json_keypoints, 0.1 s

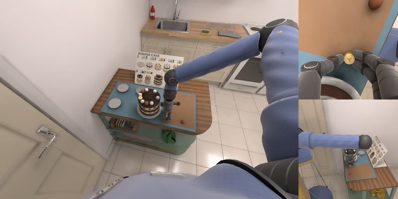R 582 -206 854, 0 -1 -100, -99 16 0, 20, tips 0 -21 176, 15 21 178, -15 22 178. Base. Head -8 51. Camera 132 -17 1636, 62 -8 -78, -14 -99 0
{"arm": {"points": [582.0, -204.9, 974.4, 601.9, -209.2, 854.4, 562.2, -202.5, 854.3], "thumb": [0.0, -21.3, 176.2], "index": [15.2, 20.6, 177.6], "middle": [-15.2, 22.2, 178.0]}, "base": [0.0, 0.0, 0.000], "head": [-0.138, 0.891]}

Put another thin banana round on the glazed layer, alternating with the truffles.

{"arm": {"points": [582.1, -205.6, 983.1, 594.3, -208.1, 863.1, 570.3, -204.0, 863.1], "thumb": [0.0, -14.8, 174.0], "index": [15.2, 16.0, 176.3], "middle": [-15.2, 16.5, 176.1]}}
